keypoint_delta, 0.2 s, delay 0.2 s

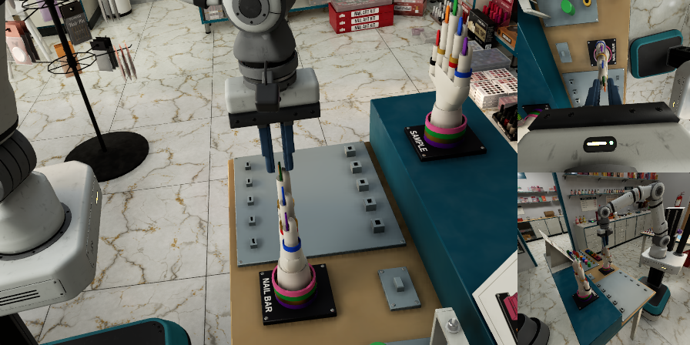R -18 391 539, 0 100 0, -100 0 -6, 13. Camera 649, -7 60 80, 99 12 0

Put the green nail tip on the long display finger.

R486467488537500503463499499
